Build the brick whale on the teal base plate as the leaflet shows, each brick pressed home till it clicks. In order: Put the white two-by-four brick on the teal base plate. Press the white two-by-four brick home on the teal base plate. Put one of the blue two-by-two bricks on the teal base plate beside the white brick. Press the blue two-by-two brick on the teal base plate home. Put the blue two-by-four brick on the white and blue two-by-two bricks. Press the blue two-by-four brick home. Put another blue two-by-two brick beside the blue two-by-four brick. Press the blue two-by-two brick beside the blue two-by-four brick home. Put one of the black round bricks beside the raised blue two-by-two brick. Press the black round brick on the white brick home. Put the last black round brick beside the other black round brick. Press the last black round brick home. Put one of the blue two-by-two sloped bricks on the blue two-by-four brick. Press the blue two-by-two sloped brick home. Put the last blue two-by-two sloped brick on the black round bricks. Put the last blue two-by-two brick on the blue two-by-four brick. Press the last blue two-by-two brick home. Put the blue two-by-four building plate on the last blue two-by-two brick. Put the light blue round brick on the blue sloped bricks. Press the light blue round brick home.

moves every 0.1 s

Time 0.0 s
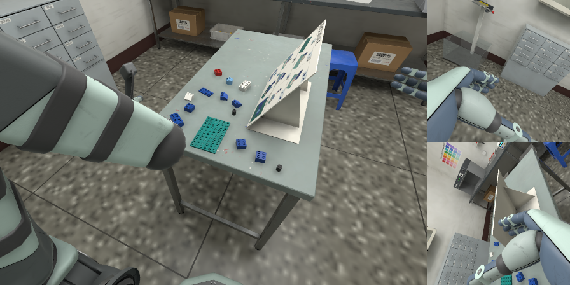C549 R594545331411484543533542584080t513490603i518589604m503590605r489590602e627553217 L449570344493537593597482515081t513510603i518411604m503411605r489410602e460500272

R499499499 L499500499
B500502498
B499506494
B497512488
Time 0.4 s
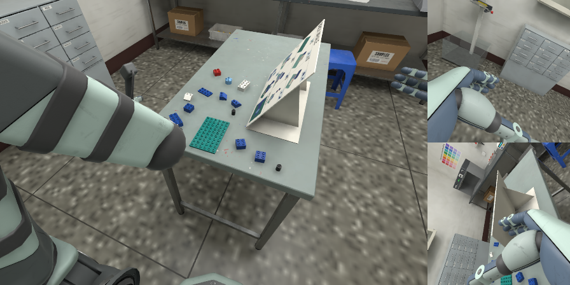C549 R594545331411484543533543584080t513490603i518589604m503590605r489590602e627553217 L449570344493537593597482515081t513510603i518411604m503411605r489410602e460500272

B495518481
L496500499 B494524475
B493530469
B493536463
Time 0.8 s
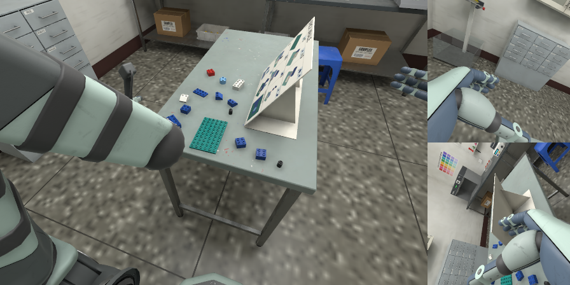C549 R594545331411484543533542584080t513490603i518589604m503590605r489590602e629553219 L448570344493537593597482515081t513510603i518411604m503411605r489410602e461500271

B492542458
B491547453
R497499500 B490551448
B489555443
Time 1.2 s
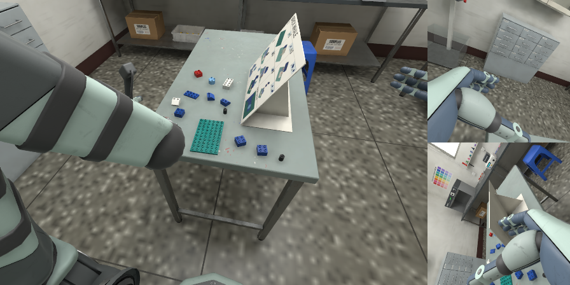C549 R594545331411484543533542584080t513490603i518589604m503590605r489590602e630552219 L448570344493537593597482515081t513510603i518411604m503411605r489410602e462500271

B489559439
B488563435
B488567432
B487569430
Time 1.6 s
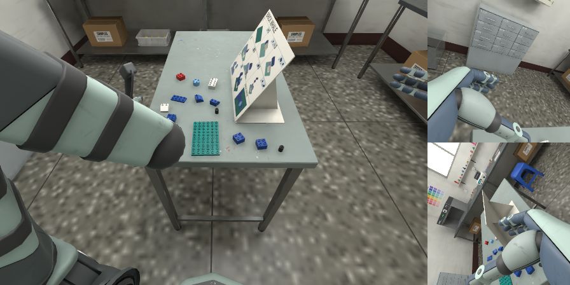C549 R594545331411484543533542584080t513490603i518589604m503590605r489590602e627552217 L448570345493537593597482515081t513510603i518411604m503411605r489410602e460500272

B488571428
B487573425
B487575424
B487575423
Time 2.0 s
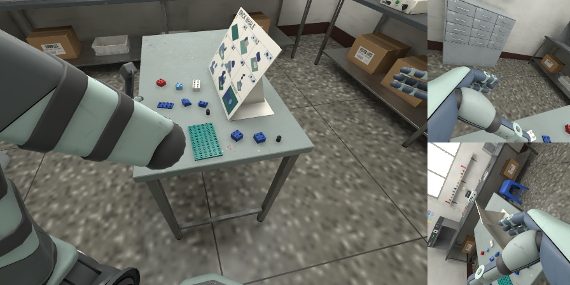C549 R594545331411484543533542584080t513490603i518589604m503590605r489590602e631552221 L449570345493537593597482515081t513510603i518411604m503411605r489410602e463500271

B487575424
B487574424
B487574425
B488572426
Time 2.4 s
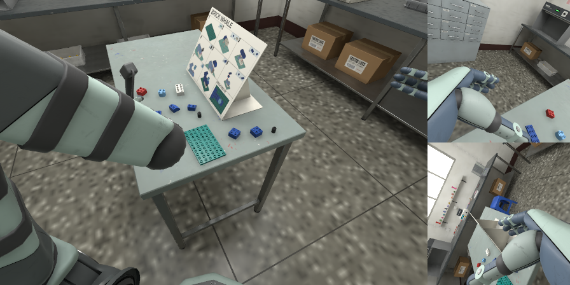C549 R594545331411484543533542584080t513490603i518589604m503590605r489590602e631552221 L449570345493537593597482515081t513510603i518411604m503411605r489410602e463500271

B488570428
B488567431
B488565434
B488562437
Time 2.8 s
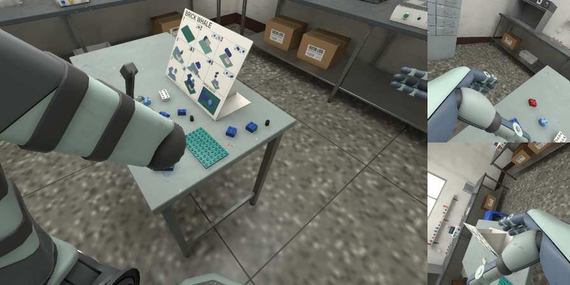C549 R594545331411484543533542584080t513490603i518589604m503590605r489590602e631553220 L449570345493537593597482515081t513510603i518411604m503411605r489410602e463500271

B489558441
B490553445
B491548450
B491543455
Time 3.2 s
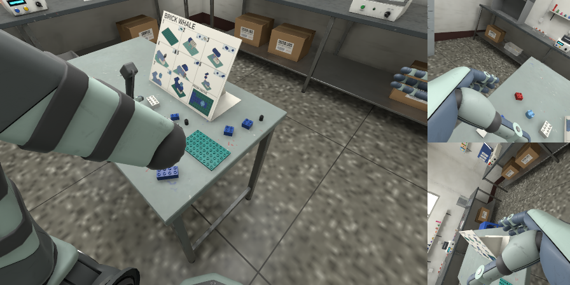C549 R594545331411484543533542584080t513490603i518589604m503590605r489590602e630553219 L449570345493537593597482515081t513510603i518411604m503411605r489410602e462500271

B492538461
B493533467
B494527473
B495521478
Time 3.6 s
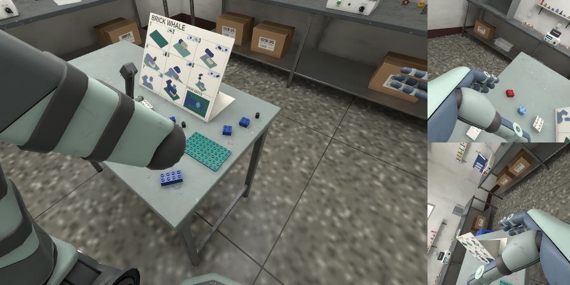C549 R594545331411484543533542584080t513490603i518589604m503590605r489590602e629553218 L449570344493537593597482515081t513510603i518411604m503411605r489410602e462500272

B496515484
B498509490
hold
hold
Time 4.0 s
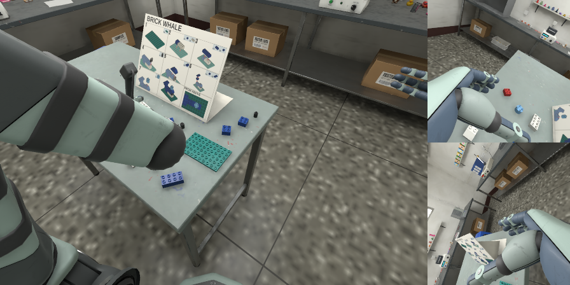C549 R594545331411484543533542584080t513490603i518589604m503590605r489590602e628553217 L449570344493537593597482515081t513510603i518411604m503411605r489410602e461500272

hold
hold
hold
hold
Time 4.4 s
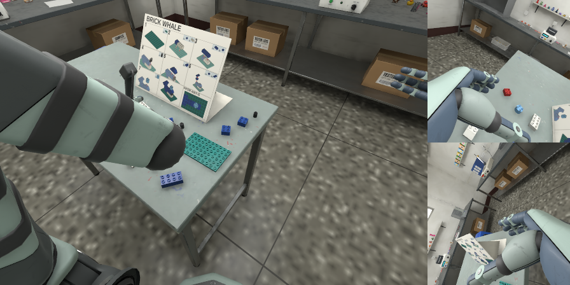C549 R594545331411484543533542584080t513490603i518589604m503590605r489590602e627553217 L449570344493537593597482515081t513510603i518411604m503411605r489410602e460500272

hold
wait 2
Li499500500m500508500r500503501
Li497500500m500529494r500520500
Li496500500m501546476r501549484
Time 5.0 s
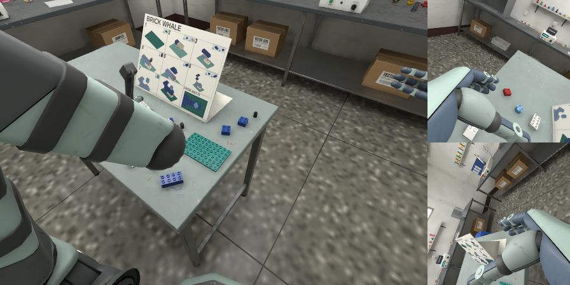C549 R594545331411484543533542584080t513490603i518589604m503590605r489590602e627553217 L449570344493537593597482515081t513510603i517411604m503422605r489416603e460500272

Li496500500m502541464r502551462
Lm502523468r502532458
hold
Lm500502493
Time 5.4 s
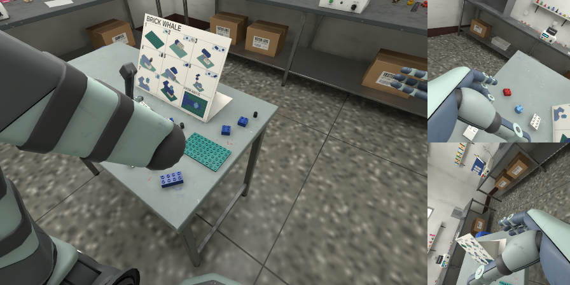C549 R594545331411484543533542584080t513490603i518589604m503590605r489590602e627553217 L449570344493537593597482515061t513511603i513411604m505463567r491467562e460500272

Lm500500495r500500495
L497502502500501500500t500499500i500501500r500500496
L494508511498505501500
L490517522496511503500
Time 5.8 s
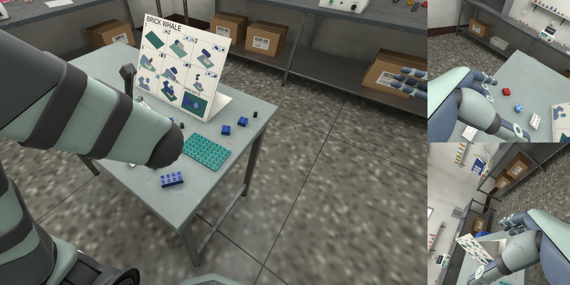C549 R594545331411484543533542584080t513490603i518589604m503590605r489590602e627553217 L448571346495538593598483512059t513510603i513412604m505463563r491467556e459501274

L485525534495516505500
L482530541494519505500
L482531544493521505500
L482531543493521506500
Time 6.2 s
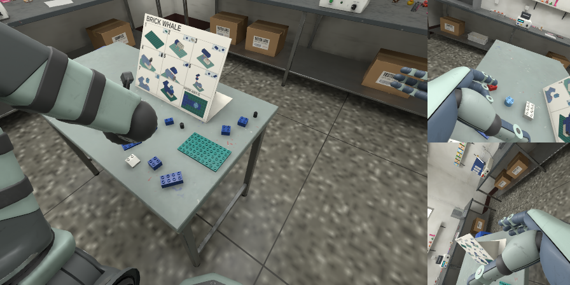C549 R594545331411484543533543584080t513490603i518589604m503590605r489590602e627552216 L442583362515546587599490488059t513509603i513412604m505463563r491467556e443508288

L482531543494521506500
L482531544494522506500
L483530545494522506500
L483529546494521506500
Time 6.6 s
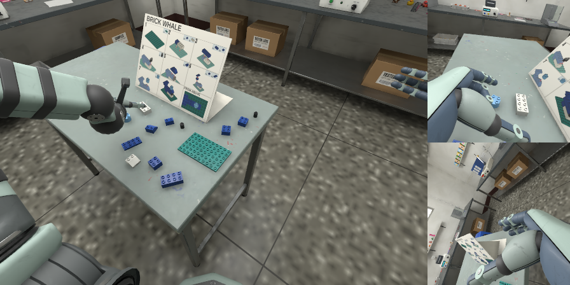C549 R594545331411484543533542584080t513490603i518589604m503590605r489590602e628553216 L435597381534557575592497460059t513510603i513412604m505463563r491467556e417522293

L483529546494521506500
L484530545495522506500
L486532542495521506500
L490532535495518505500
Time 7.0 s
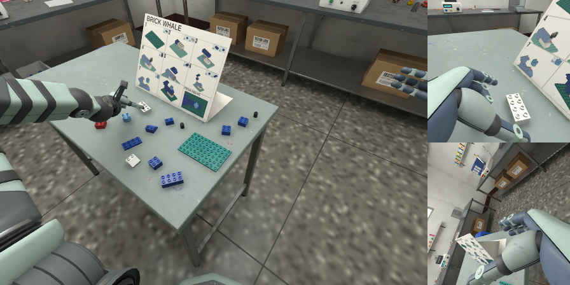C549 R594545331411484543533542584080t513490603i518589604m503590605r489590602e628553216 L428611399548567557577500436059t513510603i513412604m505463563r491467556e411536301

L498528521496513503500
L504521509498508501500
L504510502
hold
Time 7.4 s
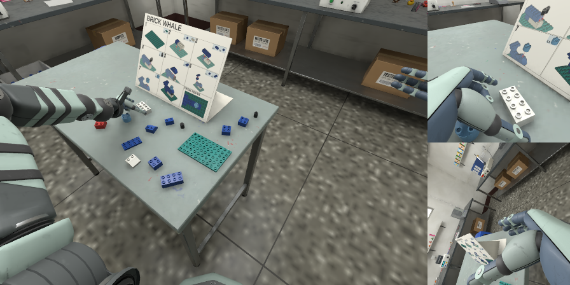C549 R594545330411484543533542584080t513490603i518589604m503590605r489590602e628553216 L428621405552571548568499426059t513509603i513412604m505463563r491467556e413544307

hold
hold
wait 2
L501498499
hold
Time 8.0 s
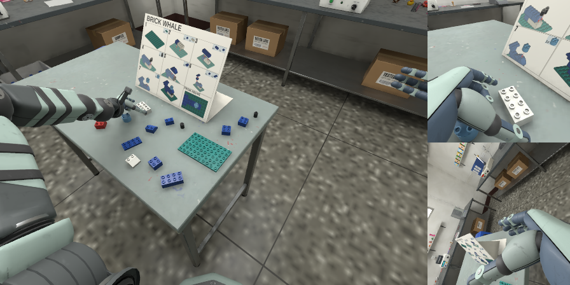C549 R594545331411484543533542584080t513490603i518589604m503590605r489590602e628553216 L429620405553570548568500426059t513510603i513412604m505463563r491467556e414544307

hold
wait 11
L500503505t500492501i500508501
L501507510t500489501i500510501
L502509510500500501500t500487501i500509501
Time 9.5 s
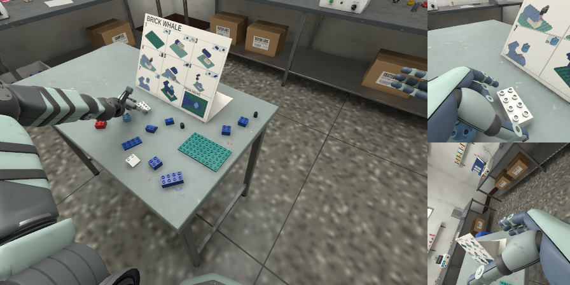C549 R594545331411484543533542584080t513490603i518589604m503590605r489590602e628553216 L429622407553570548568500426049t513503604i513419605m505463563r491467556e415545310

L504508507t500494500i500507500
L503505503i500502500
L502502501t500495500i500507500m500500499r500499499
L501501500t500493501i500507501m500500497r500500497
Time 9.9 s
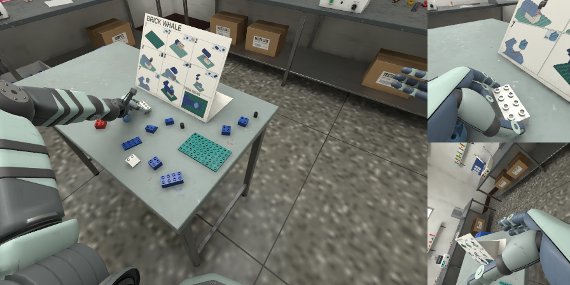C549 R594545331411484543533542584080t513490603i518589604m503590605r489590602e628553216 L430624409552571548568500426042t513498604i513423605m505463563r491467556e417548312

Lt500492501i500508501
Lt500492500m500500497r500500498
Lm500500497r500500498
Lr500500498
Lm500500497r500500498
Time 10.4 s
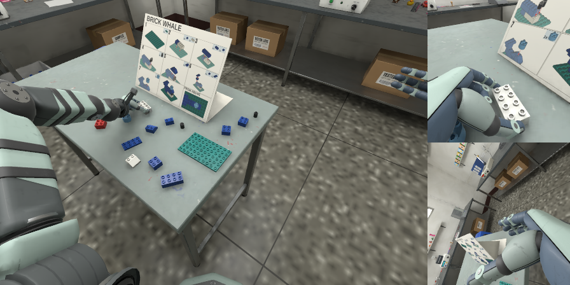C549 R594545331411484543533542584080t513490603i518589604m503590605r489590602e628553216 L430624410552571548568500426040t513497604i513425605m505463558r491466552e417548312

L500498499
L501488498
L506478494500499500500t499493500r500499499
L521478481500497499500
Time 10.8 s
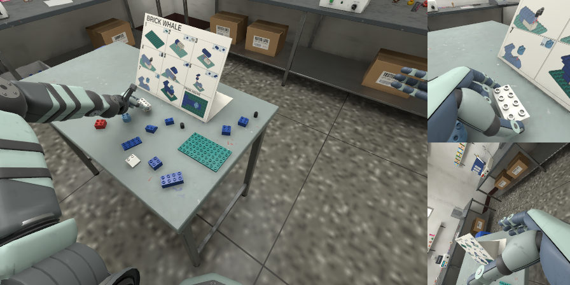C549 R594545331411484543533542584080t513490603i518589604m503590605r489590602e628553216 L432619408551571549569500427040t513496604i513424605m505463556r491466550e417544310

L536485467500496499500
L545491459500496500500
L546494458500496500500
L546496458499496500500
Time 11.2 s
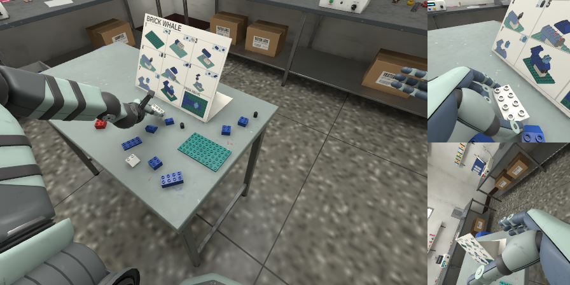C549 R594545331411484543533542584080t513490603i518589604m503590605r489590602e628553216 L450616392549570552573499432040t512496604i513424605m505463556r491465550e420534306

L546496457499496500500
L546495457500496500500
L545495458500496500500
L545496458499495500500
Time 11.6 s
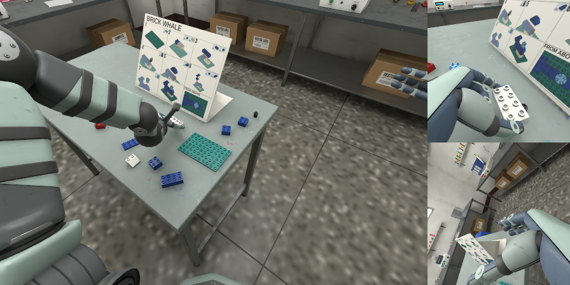C549 R594545331411484543533542584080t513490603i518589604m503590605r489590602e628553216 L470614374546570554576499436040t512496604i513424605m505463556r491465550e435526308

L544496458499495500500
L544496459500495500500t501493500
L540498462500495500500
L527507474500496500500
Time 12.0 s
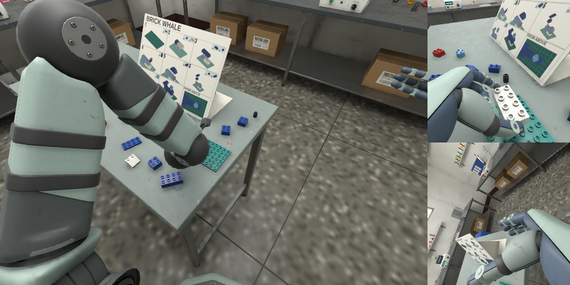C549 R594545331411484543533542584080t513490603i518589604m503590605r489590602e627553217 L488614358543571556580499440040t513496604i513424605m505463556r491465550e464522307

L511514488500497499500
L501513497500498499500
hold
hold
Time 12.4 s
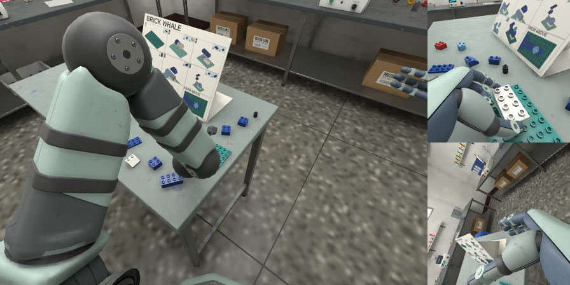C549 R594545331411484543533542584080t513490603i518589604m503590605r489590602e627552216 L490618356542571557582498442040t513496604i513424605m505463556r491465550e473525307

hold
hold
hold
L498500501
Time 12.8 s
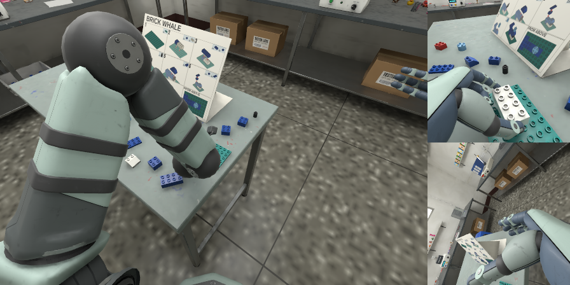C549 R594545331411484543533542584080t513490603i518589604m503590605r489590602e627553216 L490618356542571557581498442040t513496604i513424605m505463556r491465550e473525307

hold
L498500500
hold
hold
L503505499502499500500
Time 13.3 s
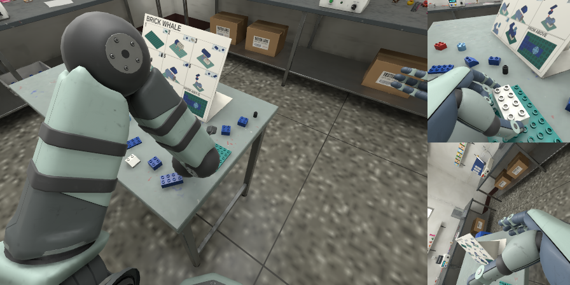C549 R594545331411484543533542584080t513490603i518589604m503590605r489590602e627553217 L490618357542570557582498442040t513496604i513424605m505463556r491465550e472525308

L506510499503498500500
L505510499
L501506499
L499504500
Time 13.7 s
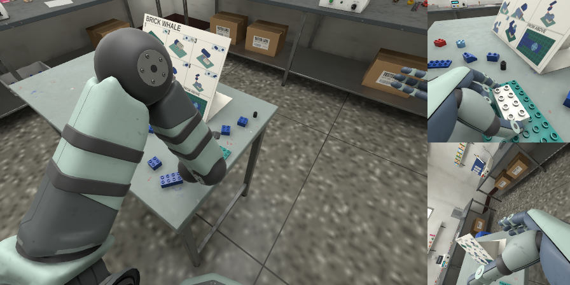C549 R594545331411484543533543584080t513490603i518589604m503590605r489590602e627553216 L492622357541569560582500443040t513496604i513424605m505463556r491465550e478529309

L498504499
L499504499
L499505499
hold
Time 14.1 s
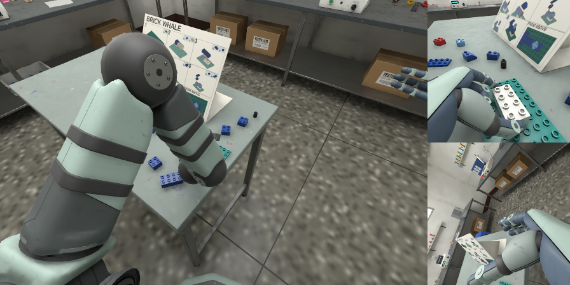C549 R594545331411484543533542584080t513490603i518589604m503590605r489590602e627553217 L492623357541569560582500443040t514496604i513424605m505463556r491465550e480531310

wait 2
L499501499t499496500i500504500
L499500499t500499500i500499500
L499499499t500501500
L499498499
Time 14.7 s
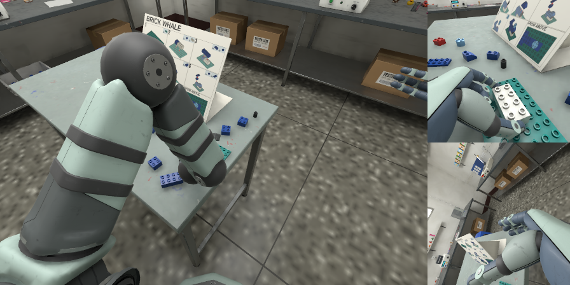C549 R594545331411484543533542584080t513490603i518589604m503590605r489590602e627553217 L492623357541569559582500443042t514497604i513423605m505463556r491465550e479531309

L499494499t500501500i500499500
L499490499t500501500
L502489498t500505500i500495500
L507490495t499507500i500494500m500500503r500501503
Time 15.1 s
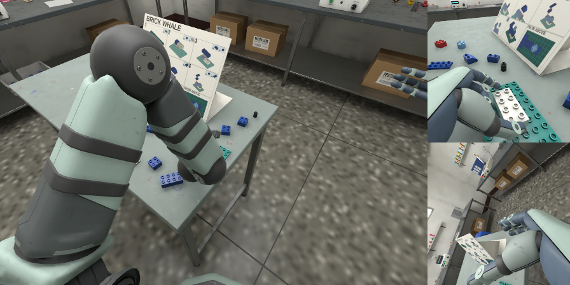C549 R594545331411484543533542584080t513490603i518589604m503590605r489590602e627553216 L492620356541569559582500443045t514499604i513421605m505463556r491465550e478528308

L516493492i500496500m500500505r500501504
L521498489m500500505r500501504
L518503491m500500504r500500503
L510507494
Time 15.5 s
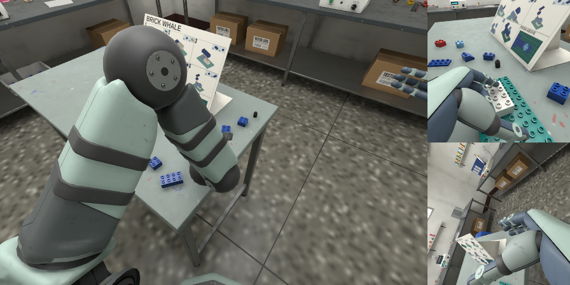C549 R594545331411484543533542584080t513490603i518589604m503590605r489590602e627553217 L499618353541569559582500443053t513505604i513417605m505463561r491467554e485528304

L503510497
L500511498
L501512498500500500500i498502500
L501513498i497503500
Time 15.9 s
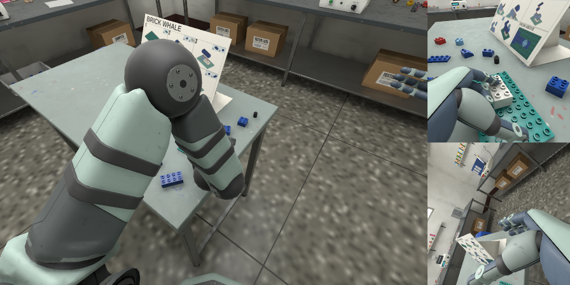C549 R594545331411484543533542584080t513490603i518589604m503590605r489590602e627553217 L501622352540569561583501444054t513505604i517413605m505463562r491466555e489531305

L501512499i497504501
Li495506501
Li494508502
Li492509502
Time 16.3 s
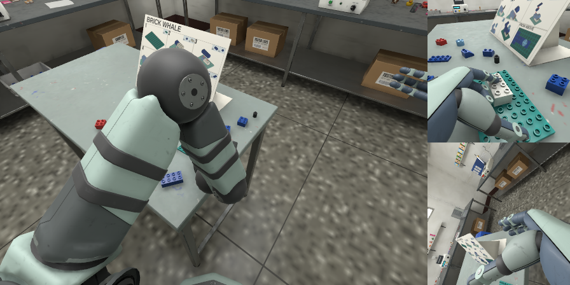C549 R594545331411484543533542584080t513490603i518589604m503590605r489590602e627552218 L501623352539568562583503444055t513505604i519412604m505463562r491466555e491533306

Li492510502
L499509500i491511502
L499510498
Li491512501
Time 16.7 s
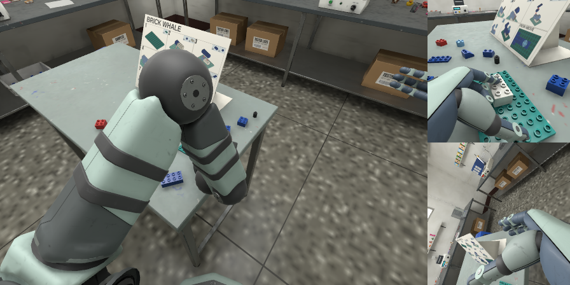C549 R594545331411484543533542584080t513490603i518589604m503590605r489590602e627552218 L501623352539568562583504444055t513505604i518413605m505463562r491466555e491534305

L499510498i490512501
Li490513501
Li489514501
Li489515501
